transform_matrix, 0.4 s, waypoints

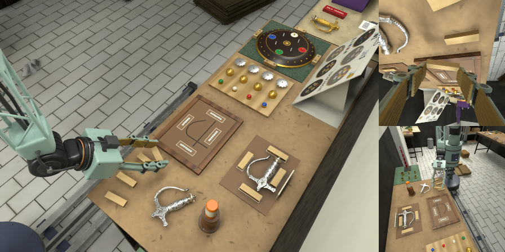R 711 -450 867, 70 -32 -63, 43 90 1, 73. Base. Camera 424 -815 1666, 45 35 -82, 62 -79 0
matrix: -0.571 0.426 0.702 0.711 0.278 0.905 -0.323 -0.450 -0.773 0.011 -0.635 0.867; gripper: 0.073
base: 0.000 0.000 0.000

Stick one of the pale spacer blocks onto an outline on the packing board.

matrix: -0.362 0.820 0.444 0.808 0.520 0.573 -0.634 -0.485 -0.774 0.001 -0.633 0.866; gripper: 0.065
